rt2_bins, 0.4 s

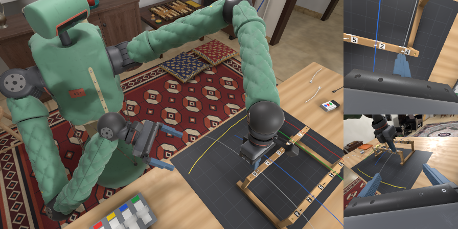R 678 199 1036, 62 72 -31, 75 -66 0, 110. L 819 420 978, 20 3 -98, 16 -99 0, 0. Camera 960 50 1586, -58 29 -76, 46 89 -1

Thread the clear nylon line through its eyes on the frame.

0 128 128 128 128 128 128 0 121 126 127 129 125 128 255
